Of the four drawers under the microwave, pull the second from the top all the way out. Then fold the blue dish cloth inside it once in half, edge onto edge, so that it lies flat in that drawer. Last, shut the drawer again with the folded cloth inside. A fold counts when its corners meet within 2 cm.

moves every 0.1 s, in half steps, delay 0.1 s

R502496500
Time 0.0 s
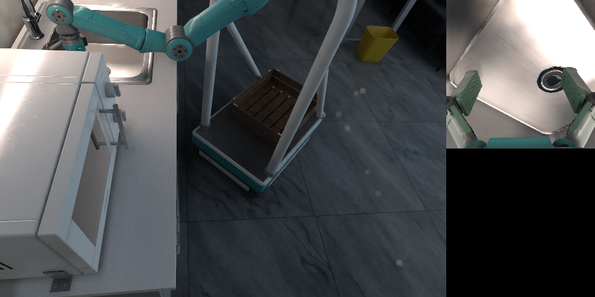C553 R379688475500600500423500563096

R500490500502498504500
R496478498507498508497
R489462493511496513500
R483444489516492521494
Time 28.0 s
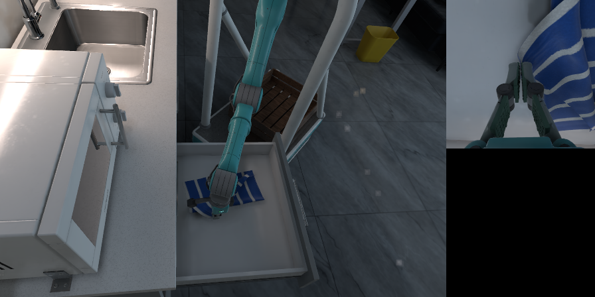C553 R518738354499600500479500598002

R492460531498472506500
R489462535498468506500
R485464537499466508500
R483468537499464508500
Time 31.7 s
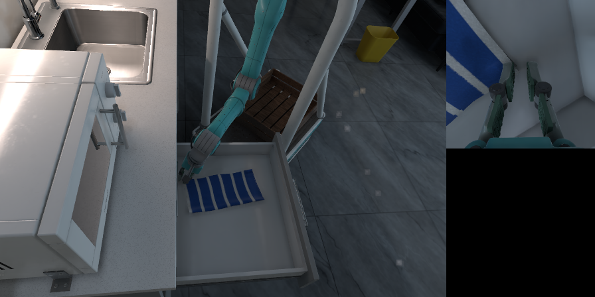C553 R485743391466594491409469526016

R561464514497520490500
R579474514497528486500
R587482516495532486500
R592486517495532484500
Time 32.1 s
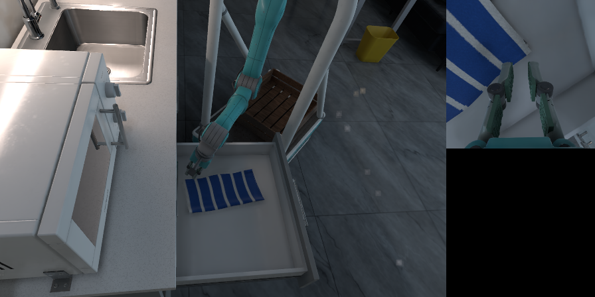C553 R496735393471595493412476540019

R592486517495532484504
R591486515495532484500
R593486515495532482500
R594486517495532482500
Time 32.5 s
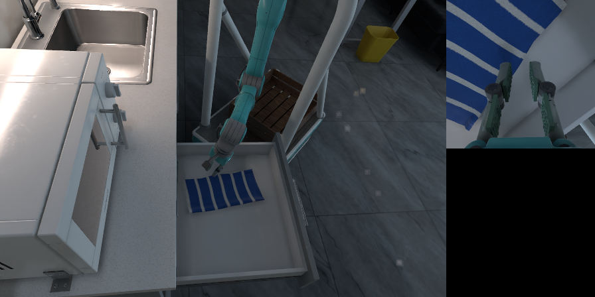C553 R515732397479598495422487561023

R592484517495532484503
R592486517495532484500
R591486515493532482500
R589486515493532482500
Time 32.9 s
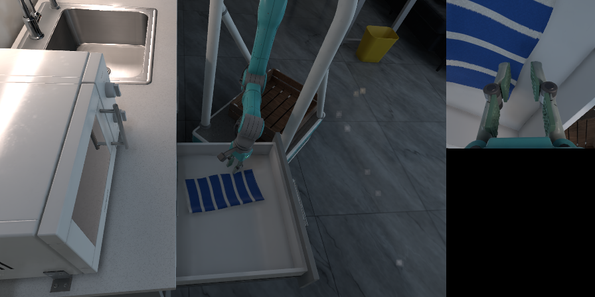C553 R536729400489599495438498579026

R583486516495530484500
R565488511497522488500
R545492509497514492503
R523496506500508494500
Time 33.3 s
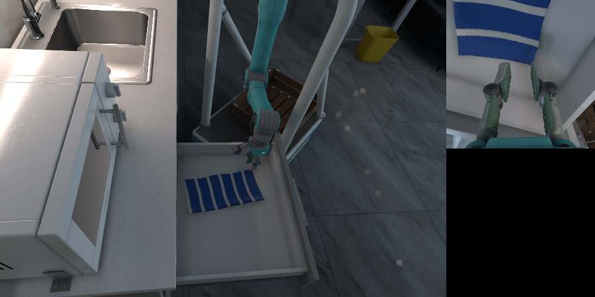C553 R553727403498600492457507590026

hold
R502498500
hold
hold
